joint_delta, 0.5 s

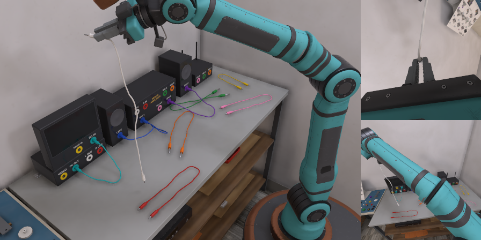R joints -43 0 65 -17 49 -5, 626 465 613, 80 45 -39, -58 73 -35, 11. Camera -19 1035 955, 46 -66 -60, -83 -56 -2

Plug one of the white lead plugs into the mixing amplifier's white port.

R538459640437423687490
